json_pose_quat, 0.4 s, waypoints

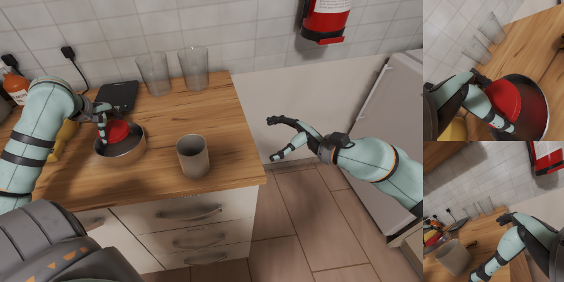R 473 188 126, -48 81 -34, 86 51 0, 81, tips 13 -20 98, 18 99 98, 4 100 99. L 291 591 91, -1 0 -100, -87 -50 1, 81, tips 13 11 103, 18 -84 106, 4 -82 105. Camera 129 55 500, 50 47 -72, 61 -78 -8
{"right": {"position": [0.473, 0.188, 0.126], "rotation": [0.498, -0.403, -0.714, -0.283], "gripper": 0.081, "thumb": [0.013, -0.020, 0.098], "index": [0.018, 0.099, 0.098], "middle": [0.004, 0.100, 0.099]}, "left": {"position": [0.291, 0.591, 0.091], "rotation": [0.003, 0.866, -0.500, -0.004], "gripper": 0.081, "thumb": [0.013, 0.011, 0.103], "index": [0.018, -0.084, 0.106], "middle": [0.004, -0.082, 0.105]}}

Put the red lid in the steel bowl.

{"right": {"position": [0.473, 0.189, 0.126], "middle": [0.004, 0.100, 0.100]}, "left": {"position": [0.291, 0.590, 0.082], "gripper": 0.066, "thumb": [0.012, 0.000, 0.105], "index": [0.016, -0.073, 0.107], "middle": [0.005, -0.074, 0.105]}}
